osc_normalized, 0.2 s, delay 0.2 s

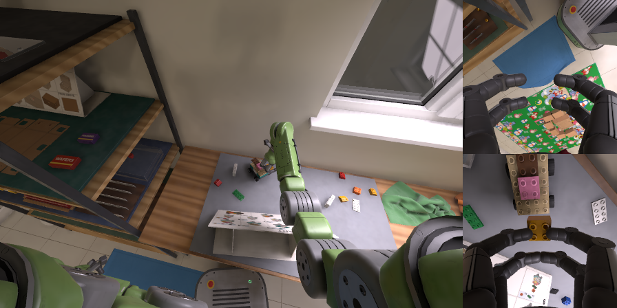R 579 -232 135, -5 -1 -100, 41 -91 -1, 16, tips 18 -16 131, 18 16 131, -18 6 129, -18 -6 129. L 151 457 111, 0 0 -100, -76 -66 0, 34, tips 19 25 131, 18 -25 131, -18 -24 130, -18 24 130. Base. Camera 108 -3 878, 61 -3 -79, -5 -100 0

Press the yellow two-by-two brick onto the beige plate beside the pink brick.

[0.011, 0.017, -0.014, 0.000, 0.000, 0.000, 0.97, 0.000, 0.000, 0.000, 0.000, 0.000, 0.000, 0.000, 0.000, 0.000, 0.000, 0.000, 0.000, 0.000, 0.000, 0.000, 0.000, 0.000, 0.000, 0.46, 0.000, 0.000, 0.000, 0.000, 0.000, 0.000, 0.000, 0.000, 0.000, 0.000, 0.000, 0.000, 0.000, 0.000, 0.000]
